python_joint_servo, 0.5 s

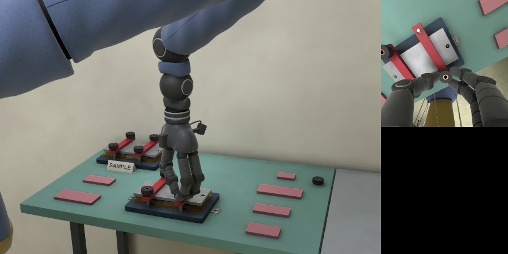R joints 112 24 -123 124 -60 4 -80, 601 -70 876, 0 0 -100, -9 -100 0, 20, tips 0 -22 176, 15 22 177, -15 20 177. Torso joints 664. Base. Camera -56 -875 1376, 62 72 -31, 75 -66 -2
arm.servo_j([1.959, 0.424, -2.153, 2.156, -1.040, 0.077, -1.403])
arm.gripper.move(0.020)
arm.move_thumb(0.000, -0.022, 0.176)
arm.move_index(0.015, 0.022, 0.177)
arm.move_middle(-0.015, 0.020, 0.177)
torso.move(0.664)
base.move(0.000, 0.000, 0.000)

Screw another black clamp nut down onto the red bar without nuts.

arm.servo_j([1.908, 0.449, -2.087, 2.150, -1.114, 0.056, -0.415])
arm.gripper.move(0.006)
arm.move_thumb(0.000, -0.011, 0.171)
arm.move_index(0.015, 0.013, 0.175)
arm.move_middle(-0.015, 0.011, 0.174)
